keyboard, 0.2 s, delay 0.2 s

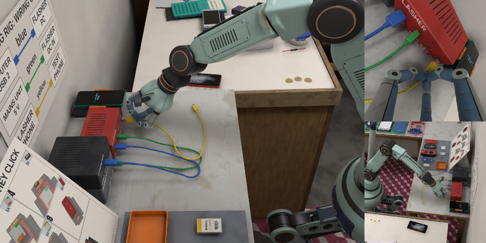R -163 705 790, -61 79 4, -24 -24 94, 1, tips 0 -6 133, 8 5 130, -6 7 134. Camera 1535, -3 67 74, 100 5 0

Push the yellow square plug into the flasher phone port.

> a4 x1
